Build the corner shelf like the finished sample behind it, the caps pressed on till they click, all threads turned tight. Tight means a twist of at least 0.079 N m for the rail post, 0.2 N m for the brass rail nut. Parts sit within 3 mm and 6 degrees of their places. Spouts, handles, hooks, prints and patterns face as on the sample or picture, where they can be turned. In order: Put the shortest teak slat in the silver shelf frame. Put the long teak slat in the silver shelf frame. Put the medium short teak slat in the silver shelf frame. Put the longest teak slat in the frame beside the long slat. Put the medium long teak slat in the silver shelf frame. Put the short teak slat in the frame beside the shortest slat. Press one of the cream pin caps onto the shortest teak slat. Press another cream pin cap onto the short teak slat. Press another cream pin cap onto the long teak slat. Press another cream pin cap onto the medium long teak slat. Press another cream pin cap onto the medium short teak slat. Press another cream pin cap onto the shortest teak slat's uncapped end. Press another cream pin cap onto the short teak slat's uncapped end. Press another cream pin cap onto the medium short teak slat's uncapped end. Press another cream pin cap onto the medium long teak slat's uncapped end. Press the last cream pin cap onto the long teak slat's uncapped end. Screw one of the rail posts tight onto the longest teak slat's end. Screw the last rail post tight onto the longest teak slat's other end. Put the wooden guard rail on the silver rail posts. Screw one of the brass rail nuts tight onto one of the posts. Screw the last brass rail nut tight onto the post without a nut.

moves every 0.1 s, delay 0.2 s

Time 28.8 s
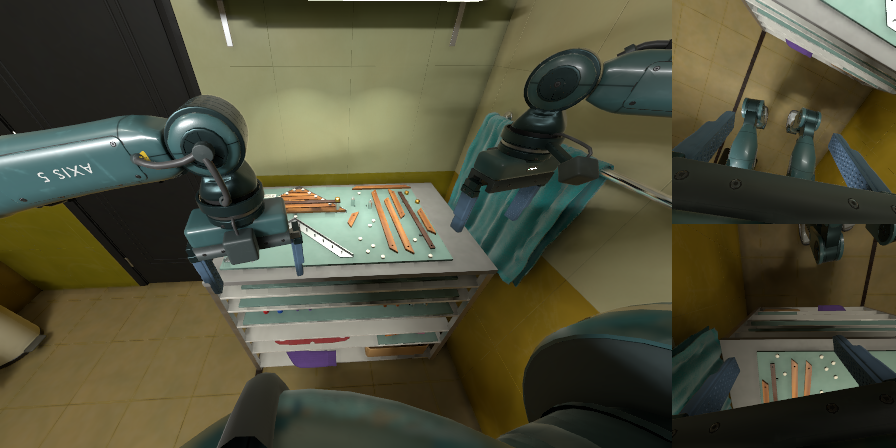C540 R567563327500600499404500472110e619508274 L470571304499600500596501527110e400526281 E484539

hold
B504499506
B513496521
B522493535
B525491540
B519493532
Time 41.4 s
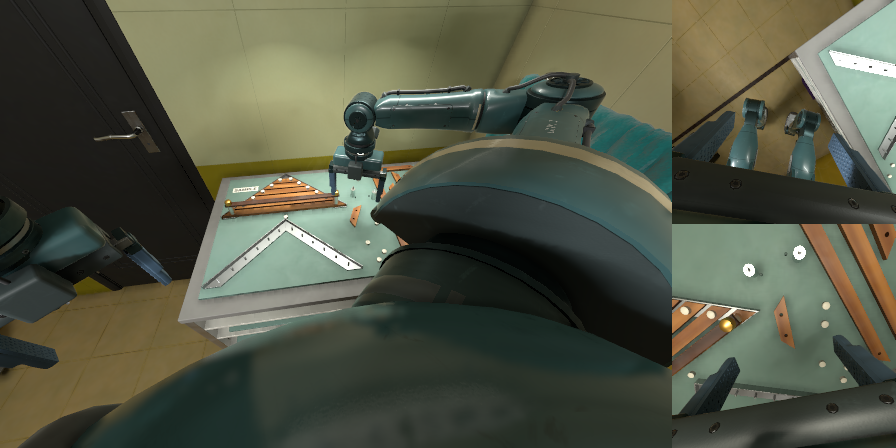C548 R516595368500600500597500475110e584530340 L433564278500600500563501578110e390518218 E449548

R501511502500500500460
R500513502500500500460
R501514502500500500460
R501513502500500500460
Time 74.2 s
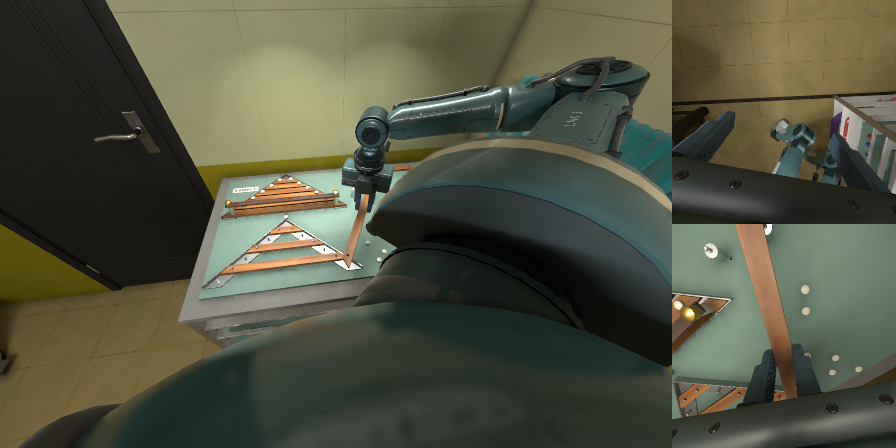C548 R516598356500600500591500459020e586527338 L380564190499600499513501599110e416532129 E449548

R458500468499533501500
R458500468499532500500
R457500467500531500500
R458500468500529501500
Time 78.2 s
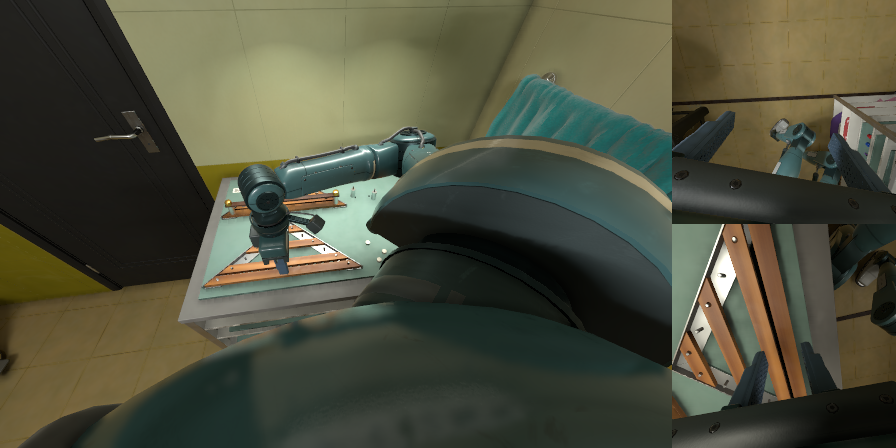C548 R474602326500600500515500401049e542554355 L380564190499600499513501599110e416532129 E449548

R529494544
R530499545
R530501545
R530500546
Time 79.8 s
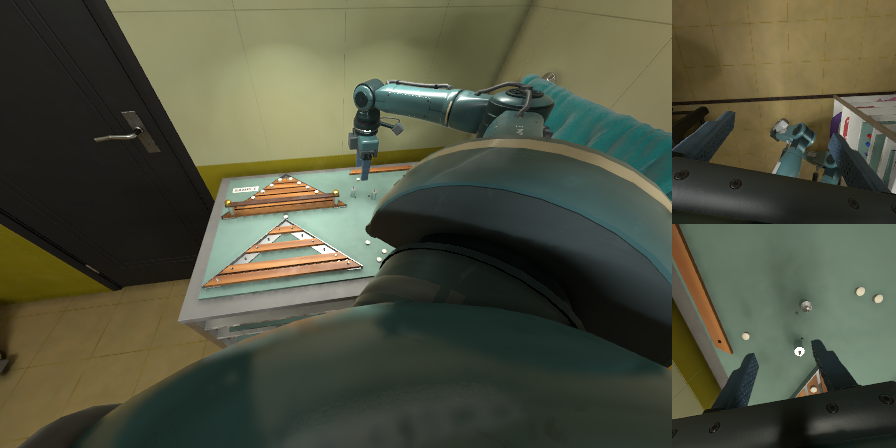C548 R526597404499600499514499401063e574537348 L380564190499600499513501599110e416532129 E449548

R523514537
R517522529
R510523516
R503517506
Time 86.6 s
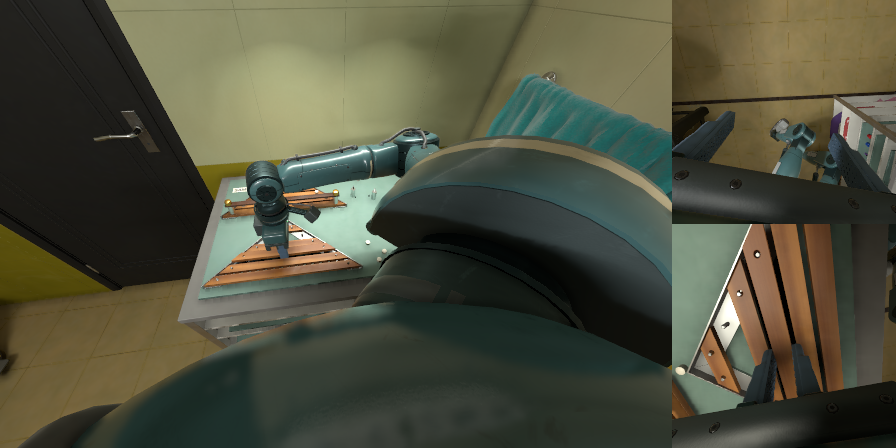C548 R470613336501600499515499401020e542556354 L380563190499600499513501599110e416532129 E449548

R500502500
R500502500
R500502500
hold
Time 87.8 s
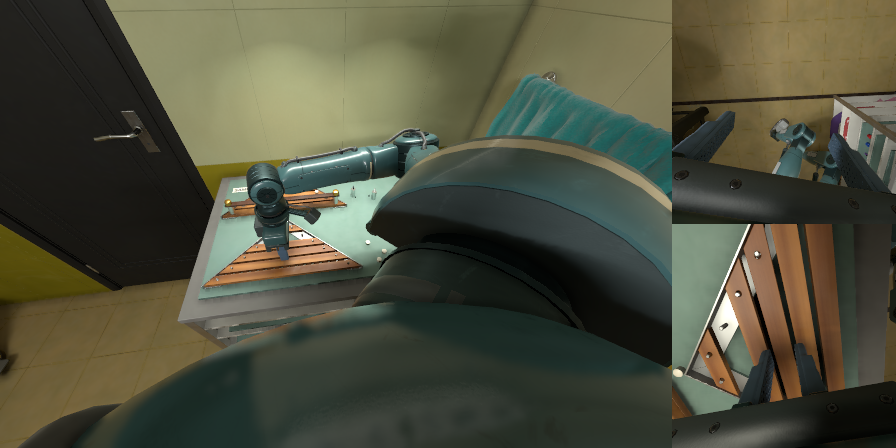C548 R470614336501600499515499401026e542557354 L380563190499600499513501599110e416532129 E449548

R500492500
R504485502500499500500
R520485507500495500500
R537490513500490500500
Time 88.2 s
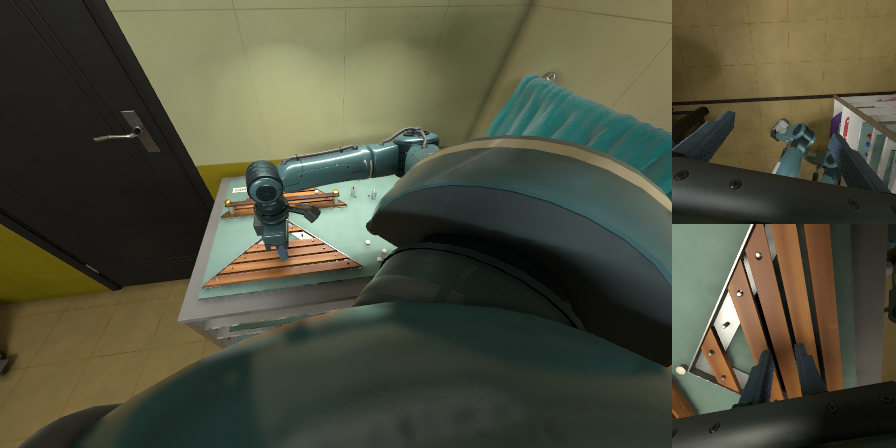C548 R471610336501600499515499401026e543555355 L380563190499600499513501599110e416532129 E449548

R547495516500486500500
R550499518500483500500
R550500518500481500500
R550500518500480500500
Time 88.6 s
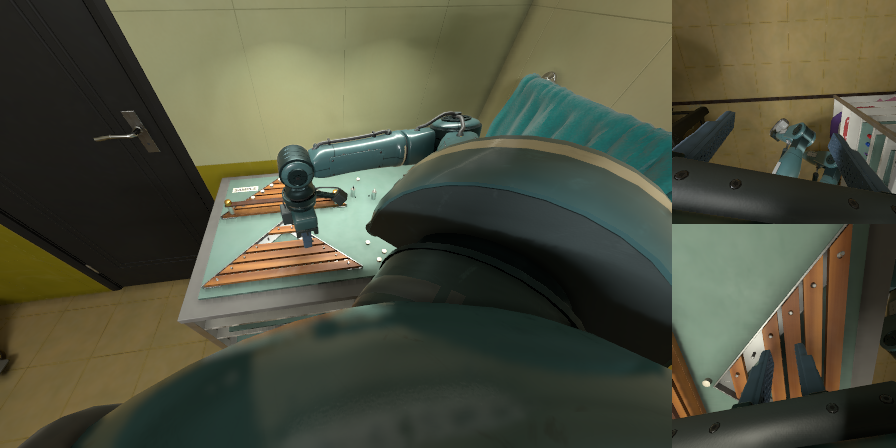C548 R490608342500600499535499406026e563545352 L380563190499600499513501599110e416532129 E449548

R550500517500478500500
R550500517500476499500
R550500518500475499500
R551500518500475500500
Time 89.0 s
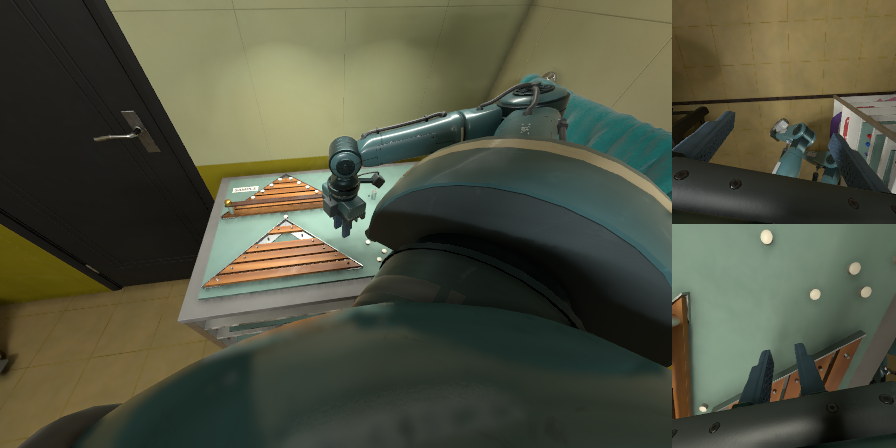C548 R512608350500600499563499422026e582530342 L380563190499600499513501599110e416532129 E449548

R551500518500475500500e524472471
R550500518500475500500e519478473
R550500518500475500500e515479475
R551500518501475499500e512482477
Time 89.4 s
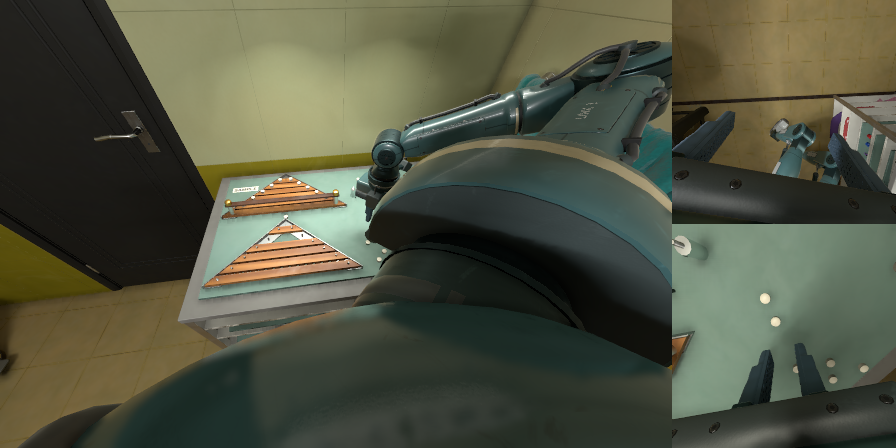C548 R534608358499600499587500451026e593517329 L380563190499600499513501599110e416532129 E449548

R550500518501476499500e511487479
R550500518500477500500
R550500518500479500500
R550499517500481500500
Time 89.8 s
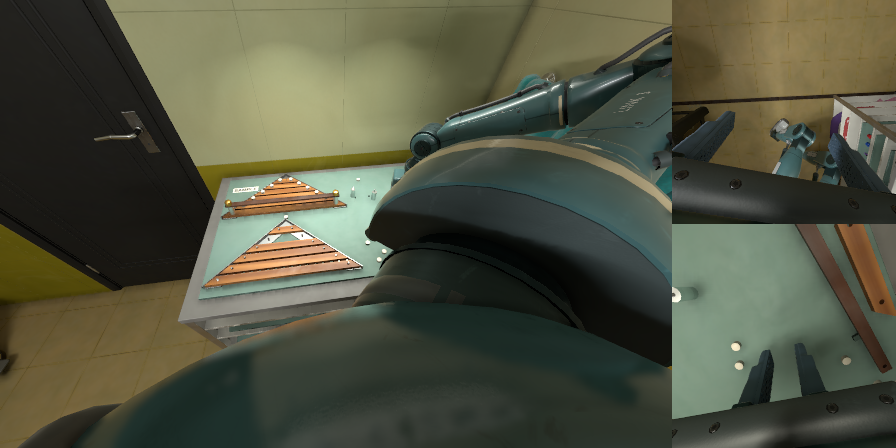C548 R557608366499600500599501485026e598511320 L380564190499600499513501599110e416532129 E449548

R546499516500484500500
R540500514500488499500
R529501510500492499500
R517501506500495500500
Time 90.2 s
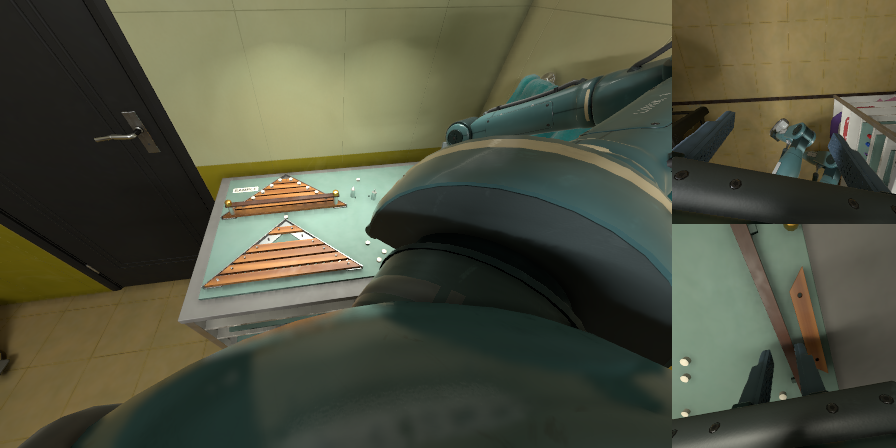C548 R577608373498600500600502508026e600511316 L380564190499600499513501599110e416532129 E449548

R508501503
hold
hold
hold
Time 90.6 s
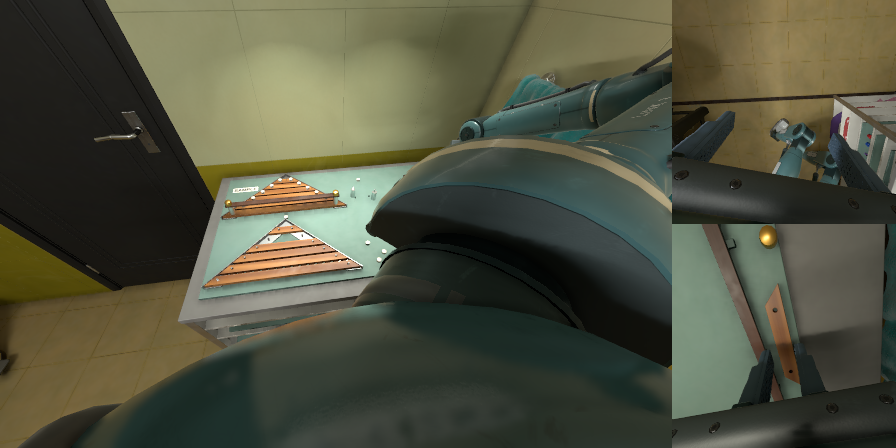C548 R582608374498600500599502513026e600512315 L380564190499600499513501599110e416532129 E449548

R500505500
R500510500
R499515500
R499516500
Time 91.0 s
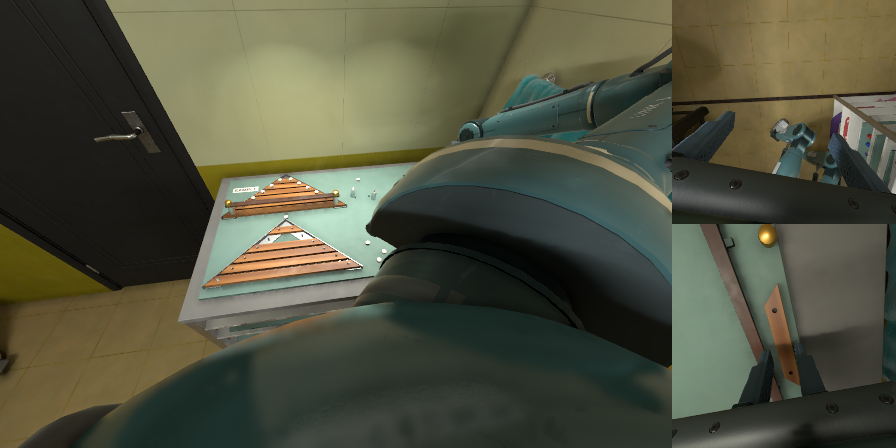C548 R582611374498600500599502513026e600512316 L380564190499600499513501599110e416532129 E449548

R500512500
R500507500
R500504500
hold
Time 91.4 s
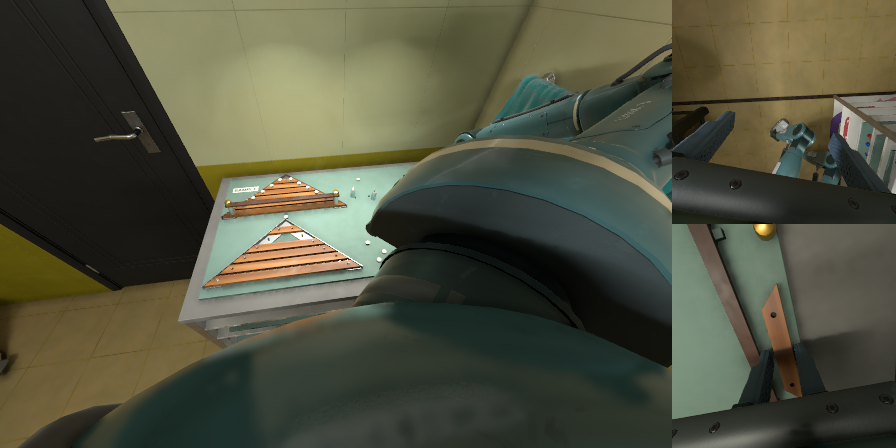C548 R582616374498600500599502512026e599514319 L380564190499600499513501599110e416532129 E449548

hold
R500499500500500499474
hold
R500500500
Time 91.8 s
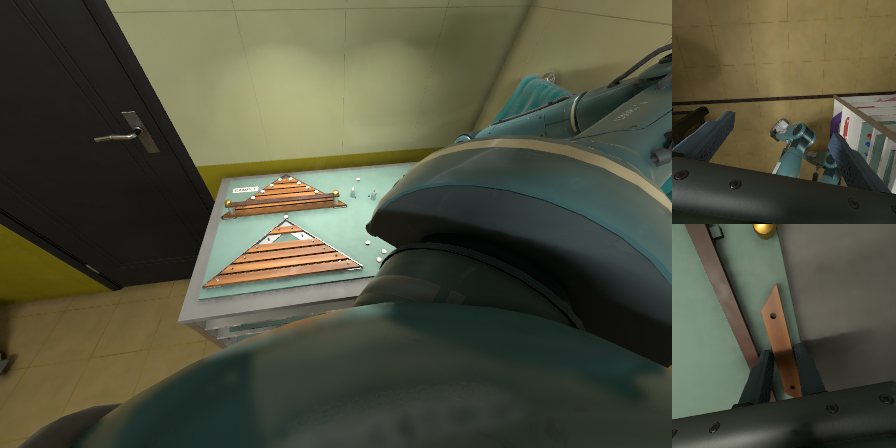C548 R582616374499600500599501512023e599514319 L380564190499600499513501599110e416532129 E449548

hold
hold
hold
R500492500
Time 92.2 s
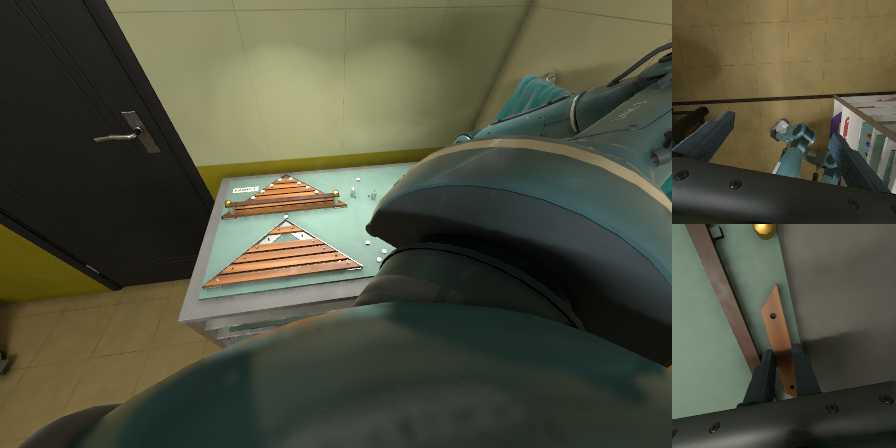C548 R582616374499600500599501512020e599514319 L380564190499600499513501599110e416532129 E449548

R499483500
R492473498500502500500
R482466496500504501500
R468475493500508500500
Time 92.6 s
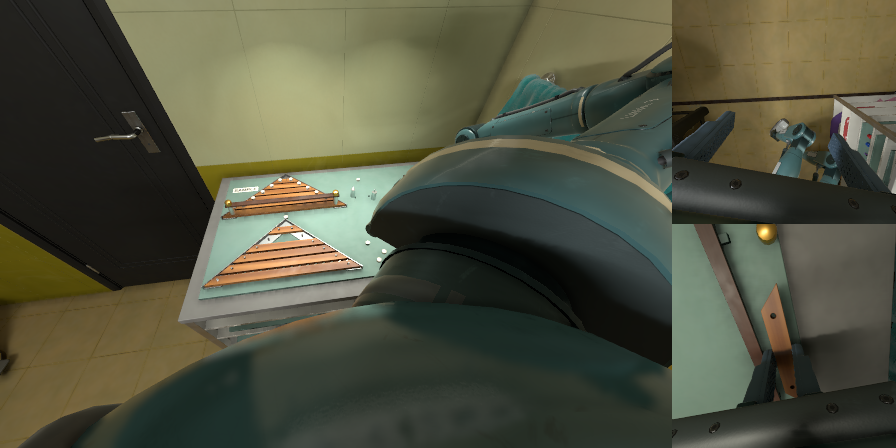C548 R580609374499600500599501511020e600512316 L380564190499600499513501599110e416532129 E449548

R455489490500513500500
R449497489500516500500
R449499488500518501500
R449500488500521501500e493510517
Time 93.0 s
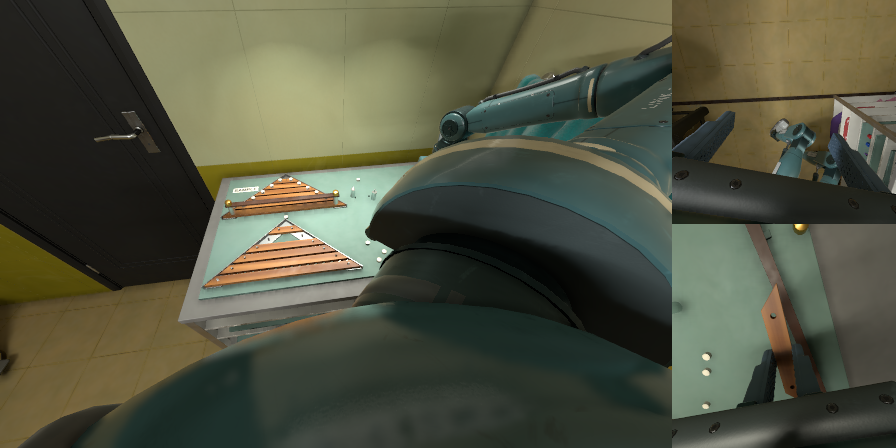C548 R562602370499600500600501494020e598508317 L380564190499600499513501599110e416532129 E449548

R449501488500522500500
R448501489500523500500
R449500489499525501500
R449500488499526501500
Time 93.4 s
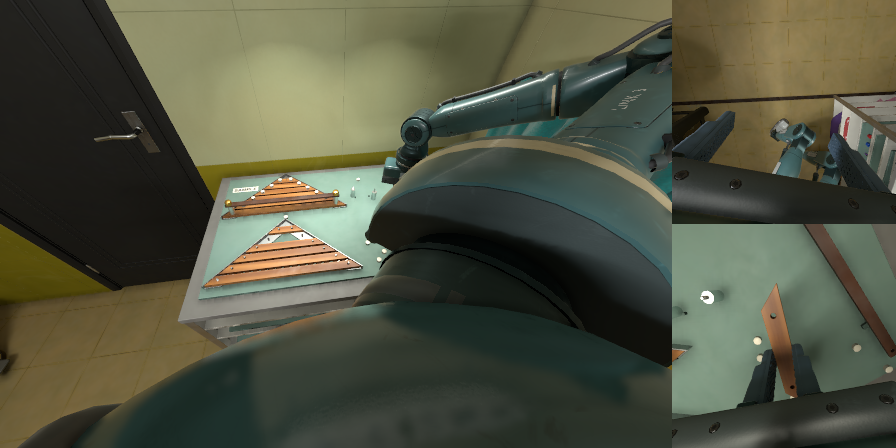C548 R540602365500600500593500462020e594514327 L380564190499600499513501599110e416532129 E449548

R449500488500525500500
R449500488500525500500
R450500489500525501500
R450500489500525501500
